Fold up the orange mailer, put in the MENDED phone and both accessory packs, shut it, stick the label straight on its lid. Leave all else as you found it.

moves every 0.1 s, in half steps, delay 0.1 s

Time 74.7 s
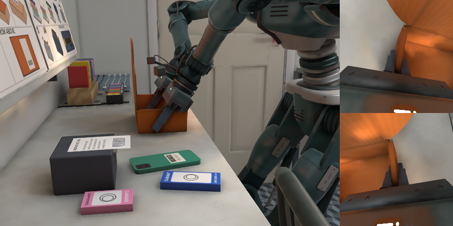C515 R481573531441580490482499598010e512496604 L488573480442581492486499599009e539487426

L500544496e504552500
L503542495
L503542495498496504510
hold
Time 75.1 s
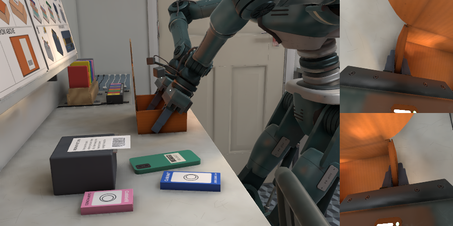C515 R482574531442581491483499599010e512496604 L487574481442581492486499599009e540490425

hold
hold
hold
L502540496498498504494
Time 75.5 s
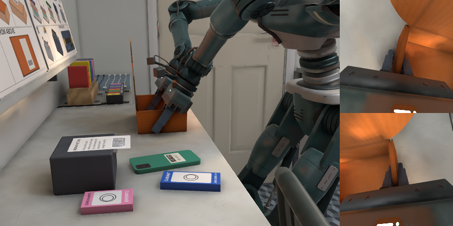C515 R482574531442581491483499599010e512496604 L487574480442581491485500599018e540490425

hold
hold
hold
R512464499498496495514 L504510493495496502512
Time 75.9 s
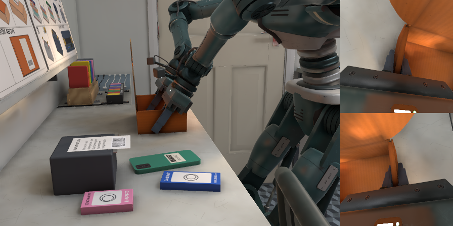C515 R482574531442581491483499599010e512496604 L487574481442581493485498599012e540490425

R524426501498500486526 L505478494496498500500
R533404510497506479500 L513438495497500492500
R542412523498508477500e505464521 L527408495501504480540e515422478
R547438550495502482500 L528414476503502472540
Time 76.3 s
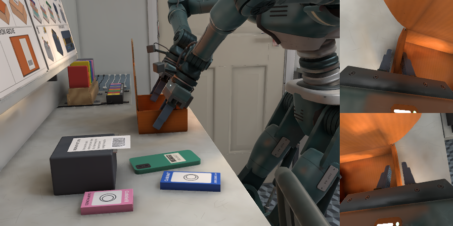C515 R486562532450586492485500599032e512488608 L489569480445583492485500599024e541486423

R546464578487496489500 L522436451504496469540
R545476594484494496500 L516466423504490469540
R545484589485492499500 L508492402504486469539
R527492554e564486569 L504512388507484468500e544502457
